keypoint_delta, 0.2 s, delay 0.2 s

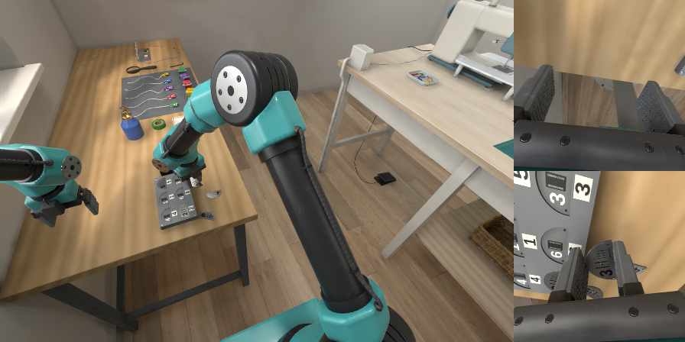R -227 643 546, -4 100 4, 71 0 71, 31. L -495 550 349, 0 100 0, 93 0 36, 94. Camera 700, 0 74 67, 100 0 0

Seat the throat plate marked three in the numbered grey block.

R431510533500499529500499491 L500500500
